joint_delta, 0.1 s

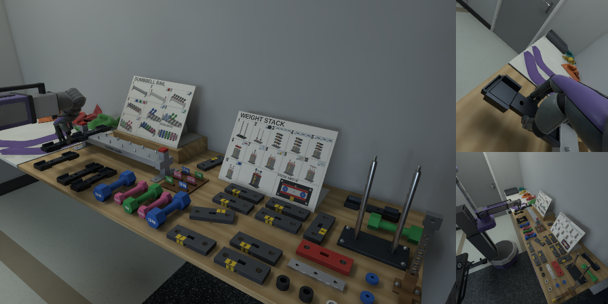R joints -5 86 79 37 -81 -85, 601 159 121, 0 -1 -100, 9 100 -1, 29, tips 15 24 122, 23 68 123, 7 68 123, -8 29 65, -17 31 57. Torso joints 621. Base. Camera -146 -1029 630, 81 42 -41, 47 -88 2

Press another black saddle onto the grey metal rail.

R510515547500481501485t502525492i498486497m499488496r500500499l501500501 B500500500
